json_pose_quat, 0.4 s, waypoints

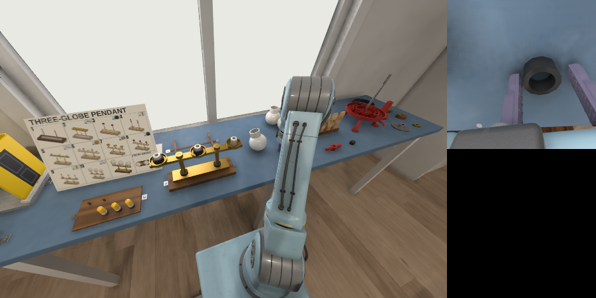R 469 -309 880, -1 0 -100, 14 -99 0, 49. Base. Camera 18 159 1429, 69 -23 -69, -32 -95 0
{"arm": {"position": [0.469, -0.309, 0.880], "rotation": [0.001, 0.998, 0.068, -0.003], "gripper": 0.049}, "base": [0.000, 0.000, 0.000]}

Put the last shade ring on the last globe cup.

{"arm": {"position": [0.468, -0.311, 0.880], "rotation": [0.001, 0.998, 0.068, -0.002], "gripper": 0.019}}
